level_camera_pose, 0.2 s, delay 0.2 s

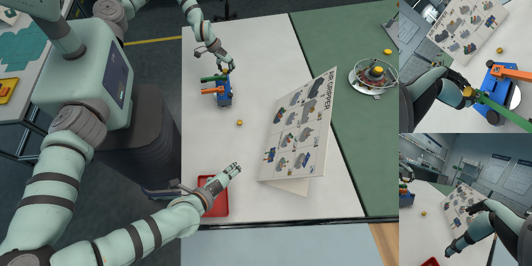R -2 628 178, 12 85 51, 87 -34 36, 81, tips 13 -10 103, 18 89 104, 3 90 105. L 36 714 687, 0 100 1, -91 0 41, 19, tips 13 -23 104, 18 -55 105, 3 -54 105. Base. Camera 1714, -10 88 46, 99 12 0
R499657294512585551587466536081t500500500i500500500m500500500 L509679422500600501409500541019t500500500i500500500m500500500 B500500500

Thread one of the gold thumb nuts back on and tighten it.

R500657294 L509679421500600500408500540005t501489497i500507498m500504499
